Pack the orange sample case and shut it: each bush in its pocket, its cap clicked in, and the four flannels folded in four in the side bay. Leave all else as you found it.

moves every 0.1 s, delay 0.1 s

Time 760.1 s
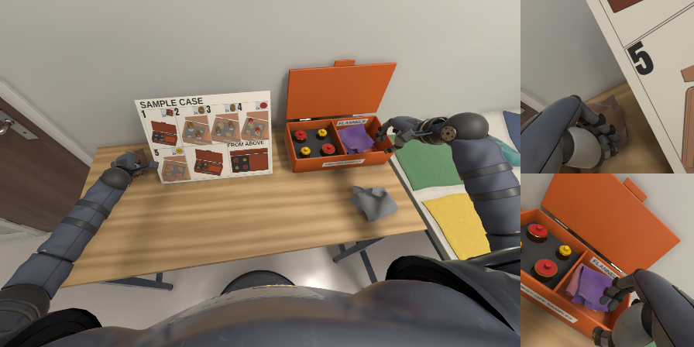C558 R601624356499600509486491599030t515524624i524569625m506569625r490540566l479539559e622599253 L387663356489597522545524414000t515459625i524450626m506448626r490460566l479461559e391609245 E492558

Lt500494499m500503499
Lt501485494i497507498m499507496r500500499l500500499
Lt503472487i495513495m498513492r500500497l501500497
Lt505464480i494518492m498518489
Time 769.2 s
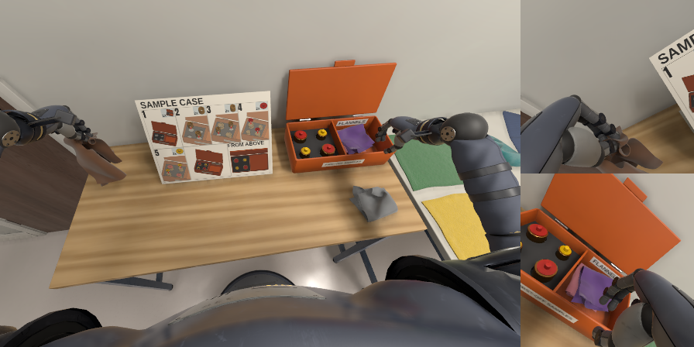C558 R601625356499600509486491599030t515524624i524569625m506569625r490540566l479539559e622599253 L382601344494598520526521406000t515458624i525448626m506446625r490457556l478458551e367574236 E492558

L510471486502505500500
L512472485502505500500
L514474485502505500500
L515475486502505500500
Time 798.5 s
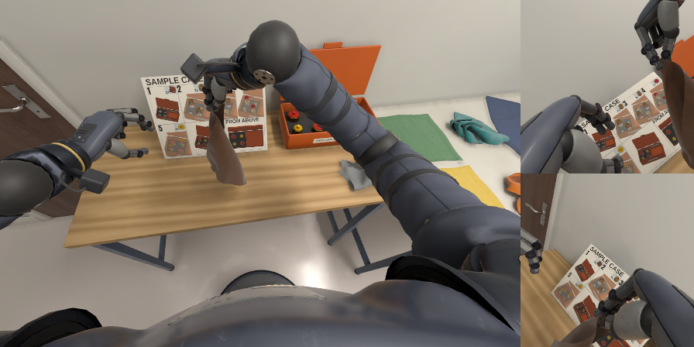C558 R476576343470595506450479584000t514541625i524547625m506551626r490543556l478542550e565586319 L436586328521584549489552415037t515479624i524428626m506427625r490460566l479461560e365565228 E492558

hold
hold
hold
hold
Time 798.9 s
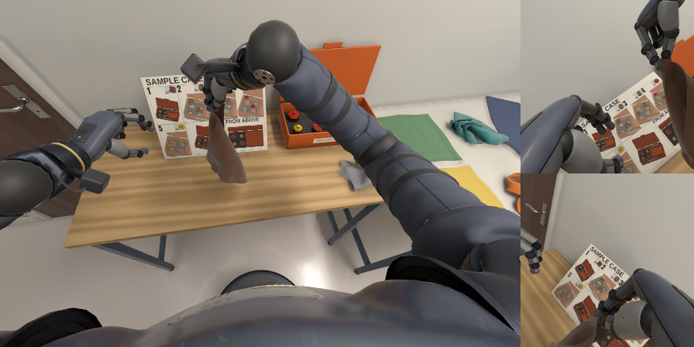C558 R476576343470595506450479584000t514541625i524547625m506551626r490543556l478542550e565586319 L436586328521584549489552415037t515479624i524428626m506427625r490460566l479461560e365565228 E492558

hold
hold
hold
hold
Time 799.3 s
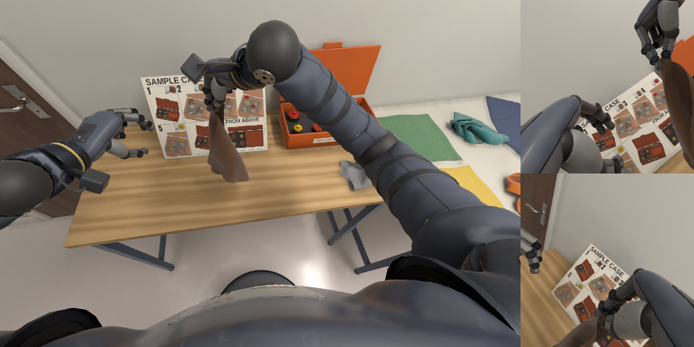C558 R476576343470595506450479584000t514541625i524547625m506551626r490543556l478542550e565586319 L436586328521584549489552415037t515479624i524428626m506427625r490460566l479461560e365565228 E492558

hold
hold
hold
hold
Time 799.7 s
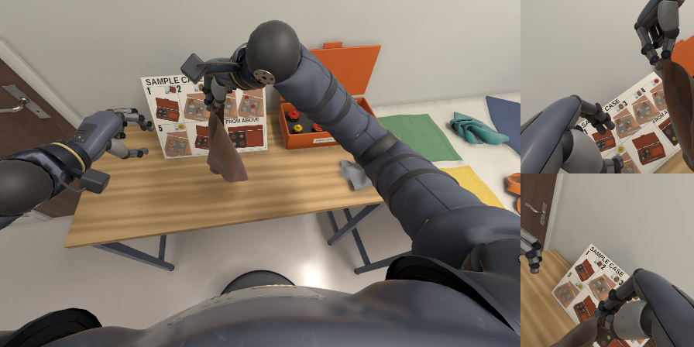C558 R476576343470595506450479584000t514541625i524547625m506551626r490543556l478542550e565586319 L436586328521584549489552415037t515479624i524428626m506427625r490460566l479461560e365565228 E492558

hold
hold
hold
hold
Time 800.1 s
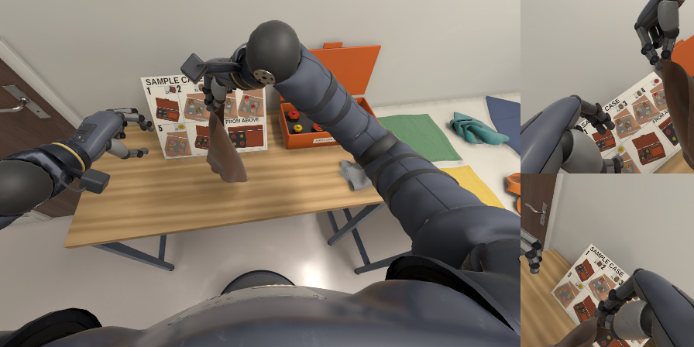C558 R476576343470595506450479584000t514541625i524547625m506551626r490543556l478542550e565586319 L436586328521584549489552415037t515479624i524428626m506427625r490460566l479461560e365565228 E492558

hold
hold
hold
hold
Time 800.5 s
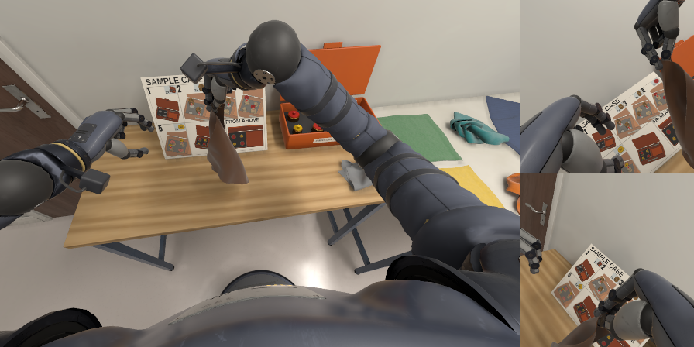C558 R476576343470595506450479584000t514541625i524547625m506551626r490543556l478542550e565586319 L436586328521584549489552415037t515479624i524428626m506427625r490460566l479461560e365565228 E492558

hold
hold
hold
hold
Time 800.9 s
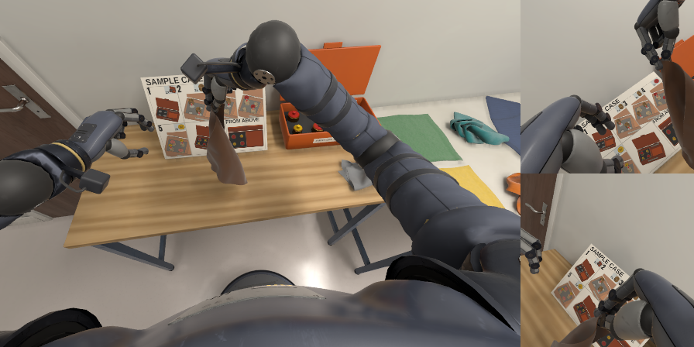C558 R476576343470595506450479584000t514541625i524547625m506551626r490543556l478542550e565586319 L436586328521584549489552415037t515479624i524428626m506427625r490460566l479461560e365565228 E492558

hold
hold
hold
hold
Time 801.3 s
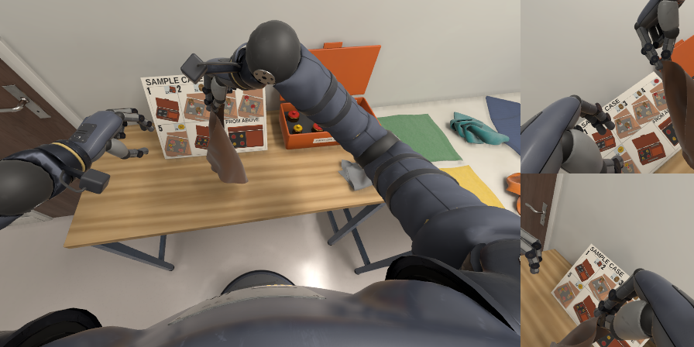C558 R476576343470595506450479584000t514541625i524547625m506551626r490543556l478542550e565586319 L436586328521584549489552415037t515479624i524428626m506427625r490460566l479461560e365565228 E492558

hold
hold
hold
hold
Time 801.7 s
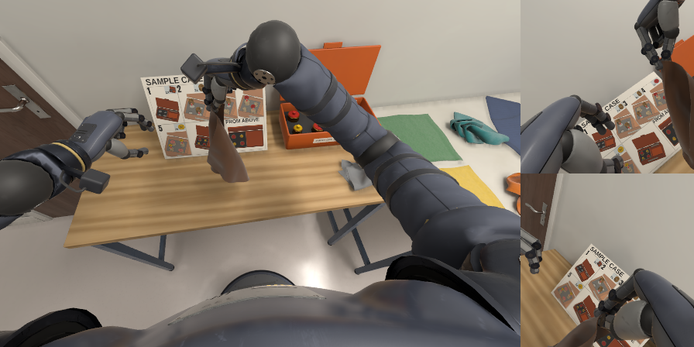C558 R476576343470595506450479584000t514541625i524547625m506551626r490543556l478542550e565586319 L436586328521584549489552415037t515479624i524428626m506427625r490460566l479461560e365565228 E492558

hold
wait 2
R500500500501501499500 L500507501500501501500
R499499500503502497500 L500515501500501503500
R497499500505503496500 L499525501501500504500
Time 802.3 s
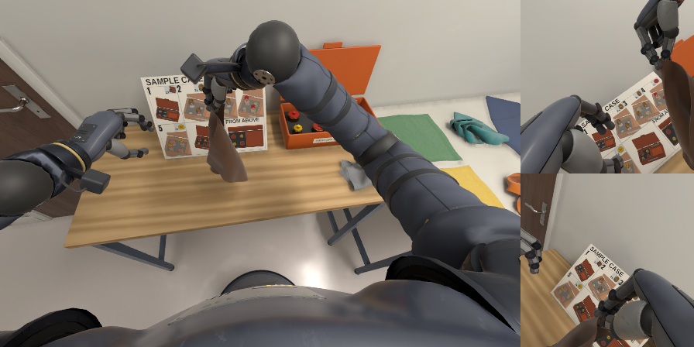C558 R476576343471596508451479584000t514541625i524547625m506551626r490543556l478542550e564586319 L436588328520585549488552415037t515479624i524428626m506427625r490460566l479461560e365567228 E492558

R496498500507505495500 L499531502501499504500
R496498499508506494500 L499536502501500505500
R496498499509506494500 L500538501501500507500
R496498500508507495500e492484507 L504538498502500510500e512529497
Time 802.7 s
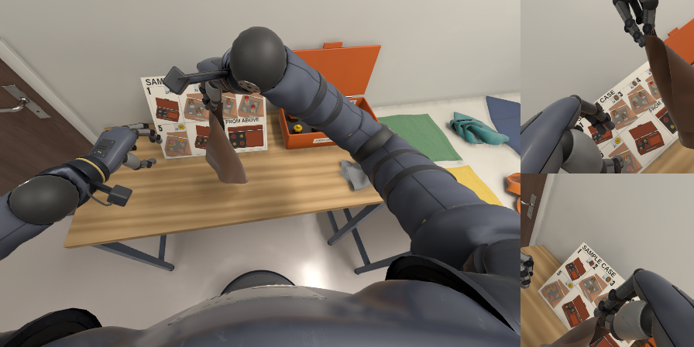C558 R474575344480596519455474586000t514542625i524547625m506551626r490543556l478542550e560582321 L435602329514585551484552416037t515479624i524428626m506427625r490460566l479461560e368578227 E492558

R495498500507508495500e494478509 L509536495503500513500e514531498
R496498501506507497500e495479508 L513528492503500516500
R497499501504507499500e495486505 L515520489503500517500
R497499501503507501500e495489504 L517514488504500517500
